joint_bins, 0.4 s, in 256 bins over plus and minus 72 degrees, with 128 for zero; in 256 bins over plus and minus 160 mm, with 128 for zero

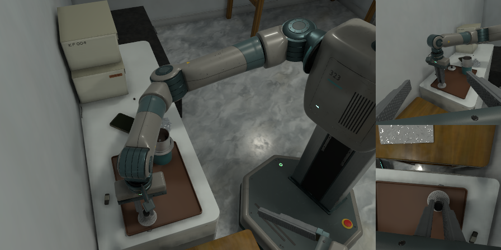R joints 76 26 -71 76 -106 99 -20, 712 -171 47, 0 0 -100, 93 -38 0, 19. L joints 46 33 -13 111 -86 76 -22, 623 120 295, 28 -91 -31, -96 -30 1, 128. Torso joints 550. Camera 862 230 913, -40 -52 -75, -80 60 1

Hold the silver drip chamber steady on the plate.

131 130 128 131 131 131 118 14 126 124 124 132 122 124 130 255 128
